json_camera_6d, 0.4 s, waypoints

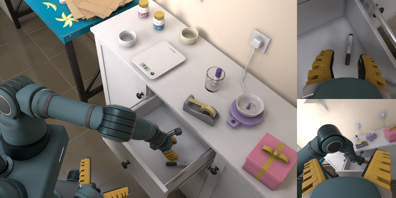R -106 195 803, 50 -64 58, 80 59 -4, 87. L 108 219 1323, 55 48 69, 4 80 -60, 52. Camera 1310, 1 -60 -80
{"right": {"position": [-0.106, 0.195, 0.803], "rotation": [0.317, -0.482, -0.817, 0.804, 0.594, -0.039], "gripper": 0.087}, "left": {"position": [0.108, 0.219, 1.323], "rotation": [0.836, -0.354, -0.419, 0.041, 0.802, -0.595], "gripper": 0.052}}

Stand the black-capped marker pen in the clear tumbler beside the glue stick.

{"right": {"position": [-0.107, 0.195, 0.803], "rotation": [0.317, -0.482, -0.817, 0.804, 0.593, -0.039], "gripper": 0.087}, "left": {"position": [0.112, 0.251, 1.340], "rotation": [0.829, -0.360, -0.427, 0.043, 0.804, -0.594], "gripper": 0.052}}
